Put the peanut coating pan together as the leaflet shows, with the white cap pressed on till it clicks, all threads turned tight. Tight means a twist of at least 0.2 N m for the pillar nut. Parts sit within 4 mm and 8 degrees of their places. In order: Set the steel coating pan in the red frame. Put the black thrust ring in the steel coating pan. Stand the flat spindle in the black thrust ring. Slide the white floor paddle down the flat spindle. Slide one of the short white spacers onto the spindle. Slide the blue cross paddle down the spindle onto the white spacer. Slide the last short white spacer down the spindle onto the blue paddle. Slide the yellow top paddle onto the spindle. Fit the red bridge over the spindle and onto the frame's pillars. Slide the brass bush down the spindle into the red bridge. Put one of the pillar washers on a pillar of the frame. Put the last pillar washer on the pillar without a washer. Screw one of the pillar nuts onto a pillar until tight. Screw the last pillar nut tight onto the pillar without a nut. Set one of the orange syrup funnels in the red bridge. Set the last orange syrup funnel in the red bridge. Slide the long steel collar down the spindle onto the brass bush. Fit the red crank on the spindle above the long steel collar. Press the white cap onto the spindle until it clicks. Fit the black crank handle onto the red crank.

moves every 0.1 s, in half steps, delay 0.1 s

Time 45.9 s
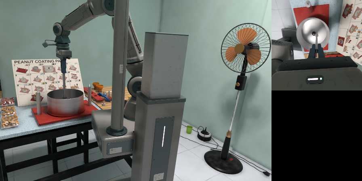C517 R401565522499600501442498581008e476475485

hold
hold
R508500490
R515504481
R518508476
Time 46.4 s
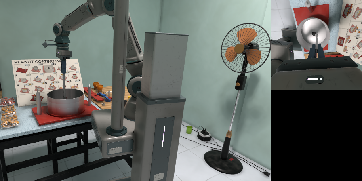C517 R402565521499600501442498581008e477475484

R513512481
R508512490
R504512497
R500510500
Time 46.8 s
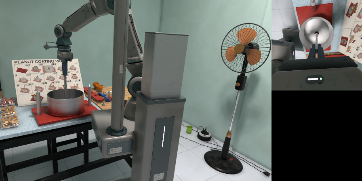C517 R404567517499600501442498581008e479474484

R500510500
R500510500
R500508500
R500504500
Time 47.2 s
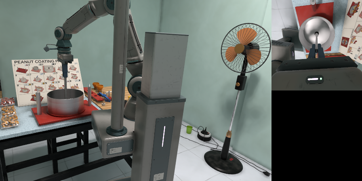C517 R404570518499600501442499581008e478475484

hold
hold
R500508500
R500516500
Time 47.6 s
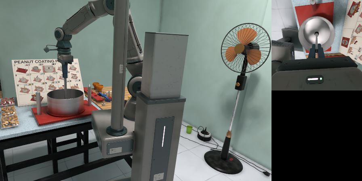C517 R404572517499600501442498581008e477475484

R502518500
R502514500
R500508500
R500502500
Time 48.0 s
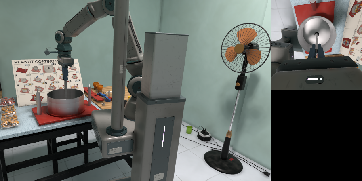C517 R404574517499600501442499581008e476475484

hold
hold
R500502500500500500513
R500500500
hold
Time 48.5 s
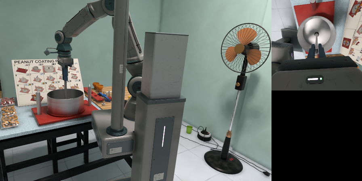C517 R404574517499600501442498581021e476475484

hold
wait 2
R500484500
R500464500
R500440500
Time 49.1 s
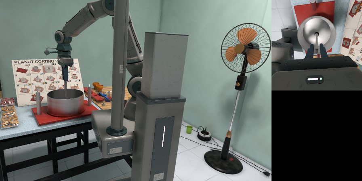C517 R404572517499600501442498581021e477475484

R505430503
R523444526
R542472554498500502504
R560508575
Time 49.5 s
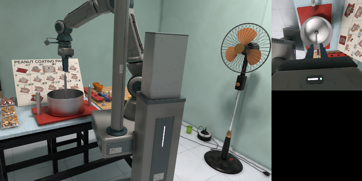C517 R407560521498600501442498581021e484473485

R568532586498500502506
R573544591496500503500
R573546591497500505500
R573546591e490506526
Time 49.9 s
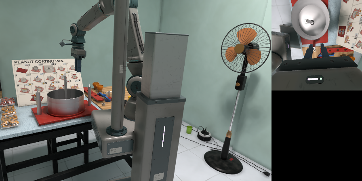C517 R422567540496600499442499581027e486473490

R573546591498500502504e483508529
R573546591498500502500
R575546592499500504500
R575546590
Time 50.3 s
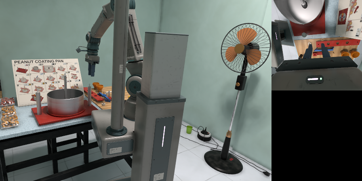C517 R437577560494600497442499581031e482475498

R573546591498500502504
R571544591498500502500
R573544591499500504500
R573546591e493536576
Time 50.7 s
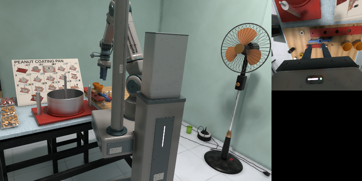C517 R453586579492600496441499581035e479481513

R573546591499500504504e496542580
R573546591
R572546589498502502500
R564548576498500502500
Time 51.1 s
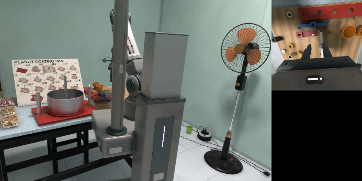C517 R469596599490599494441499581039e480491531

R550550562501500504500
R531546537
R513538516
R501522504
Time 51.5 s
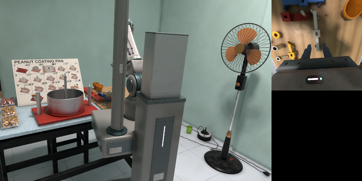C517 R478607610489599494441498581039e483499542

hold
hold
hold
R500512500
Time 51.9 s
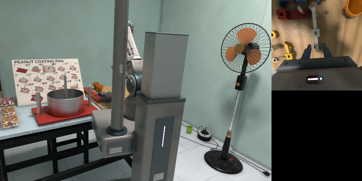C517 R478608611489599494441498581039e482499542

R500524500
R500530500
R500526500e492516510
R500516500
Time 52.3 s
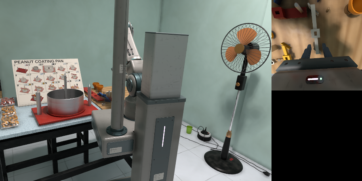C517 R478614611489599494441498581039e482502545

hold
hold
R502500500500500500461
R500500500
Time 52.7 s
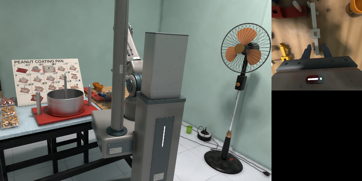C517 R478615611489599494441498581028e481503545

hold
hold
hold
hold
R500482500
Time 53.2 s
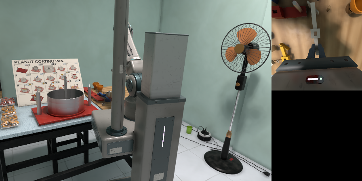C517 R478615611489599494441498581011e481503545

R498462498
R487438486
R474426470
R451428444
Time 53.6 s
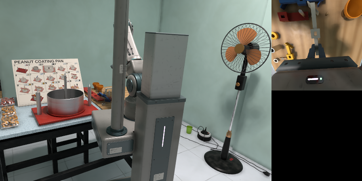C517 R474601606488599495442498581011e482496538

R430440425e481448424
R420446415e480450418
R420446413e488454419
R422444412
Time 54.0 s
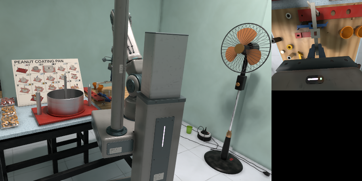C517 R459591590488599495442497581011e479485521

R422446412
R420446415
R420446415
R420446413
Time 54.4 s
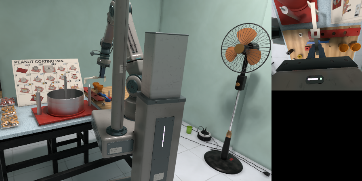C517 R442579571488599495442497581011e481477505

R420446413
R420444415
R420444415
R422446414
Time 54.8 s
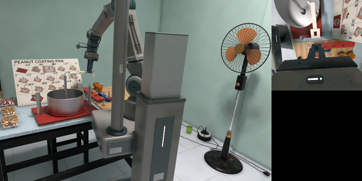C517 R425567552488599494442497581011e485474494

R422448414
R427456419
R437470428
R458498455
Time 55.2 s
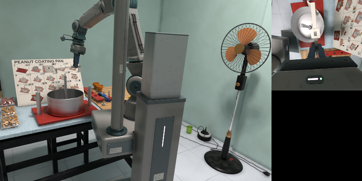C517 R410558535487599494442497581011e485473489

R480522481e483504493
R495522497
hold
hold
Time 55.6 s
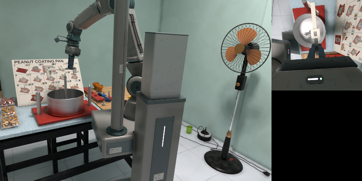C517 R407561532487599494442498581011e482473488

hold
hold
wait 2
R506502491
R515502481
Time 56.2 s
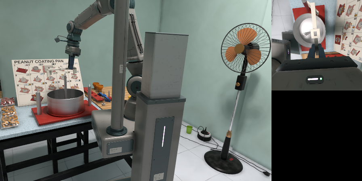C517 R407561532487599494442498581011e483473488

R523502468
R528502463
R523506470
R515510479
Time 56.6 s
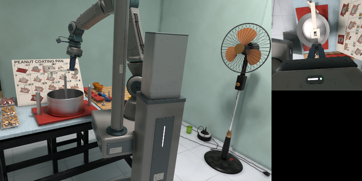C517 R412562526487599494442497581011e489471485

R506512491
R504512497
R500512500
R498512500
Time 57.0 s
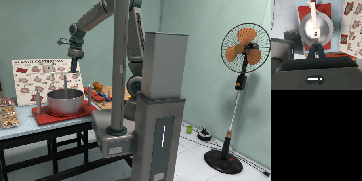C517 R414564524487599494442498581011e490471485

R500512500
R502512500
R500512500
R500510500
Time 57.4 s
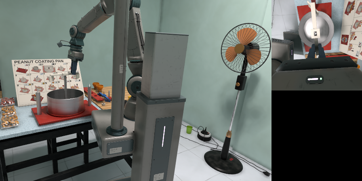C517 R414567524487599494442498581011e488471486

R500506502
hold
R500500500
hold
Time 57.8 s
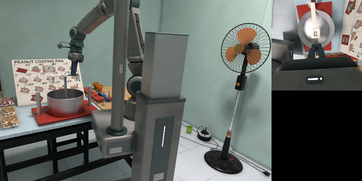C517 R413568524487599494442498581011e488472486

R500502500
R500514500
R500532500
R500554500
R502572500
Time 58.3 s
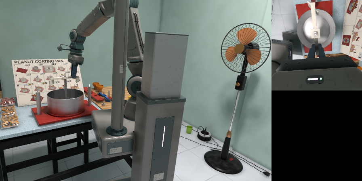C517 R413575524487599494442498581011e485472487

R500582500
R500584500
R502584500
R502584502
